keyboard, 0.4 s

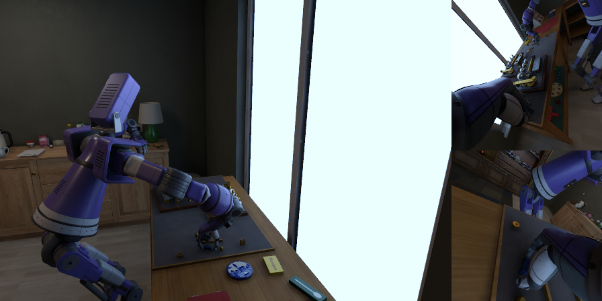R -74 719 1054, 0 100 0, -97 0 22, 29, tips 15 17 124, 15 77 125, 6 44 75, -10 40 66. L -575 544 1832, 0 100 0, -82 0 58, 0, tips 15 -41 124, 23 -50 125, 6 -50 125, -10 -41 61. Base. Camera 748, 0 27 96, 100 0 0

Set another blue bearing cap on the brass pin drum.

R> f1 x9 thumb 0 6 0 index 0 -5 0
